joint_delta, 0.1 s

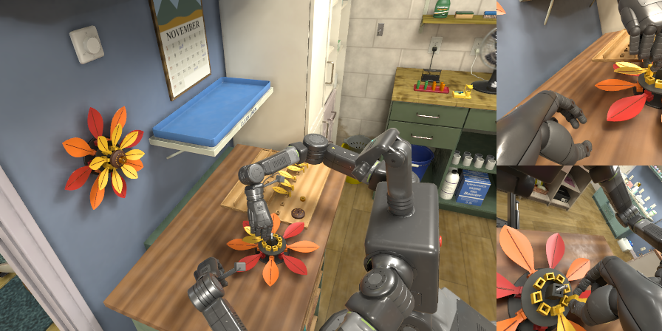R joints 111 14 -89 79 130 -77 -71, 469 61 86, 5 6 -100, -67 74 1, 0, tips 15 37 124, 17 57 125, 7 45 63, -10 43 56, -22 42 51. L joints 66 63 -39 100 102 -65 -6, 533 249 63, -8 -37 -93, -78 60 -17, 26, tips 15 -26 124, 24 -68 126, 6 -67 125, -10 -40 66, -21 -39 60. Torso joints 146. Base. Camera 145 752 920, 38 -73 -57, -90 -42 -6

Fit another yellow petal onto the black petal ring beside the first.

R495500498502496503499500t502510497i501490496m500500500r499500500l500500500 L500500500500500500500501t500500500i500500500m500500500r500500500l500500500 B500500500
